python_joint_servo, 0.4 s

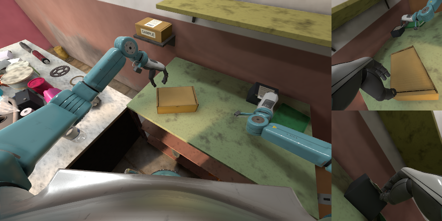R joints 36 61 -64 98 -38 -80 106, 536 -493 885, 54 -60 -59, 54 -29 79, 0, tips 15 38 125, 21 53 126, 4 53 124. L joints 62 19 -43 78 66 -77 -15, 568 68 934, -12 -8 -99, -56 83 0, 36, tips 15 -21 124, 21 -73 125, 4 -73 125. Torso joints 298. Base. Head 4 57. Camera 141 5 1339, 54 4 -84, 7 -100 0
right.servo_j([0.620, 1.062, -1.122, 1.719, -0.667, -1.401, 1.842])
right.gripper.move(0.000)
right.move_thumb(0.015, 0.038, 0.125)
right.move_index(0.021, 0.053, 0.126)
right.move_middle(0.004, 0.053, 0.124)
left.servo_j([1.090, 0.338, -0.749, 1.368, 1.153, -1.344, -0.261])
left.gripper.move(0.036)
left.move_thumb(0.015, -0.021, 0.124)
left.move_index(0.021, -0.073, 0.125)
left.move_middle(0.004, -0.073, 0.125)
torso.move(0.298)
base.move(0.000, 0.000, 0.000)
head.move(0.070, 0.998)

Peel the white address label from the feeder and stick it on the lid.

right.servo_j([0.667, 1.118, -1.070, 1.795, -0.589, -1.381, 1.751])
right.move_thumb(0.016, 0.048, 0.121)
right.move_index(0.020, 0.043, 0.123)
right.move_middle(0.004, 0.051, 0.124)
left.move_index(0.021, -0.072, 0.125)
left.move_middle(0.004, -0.072, 0.125)
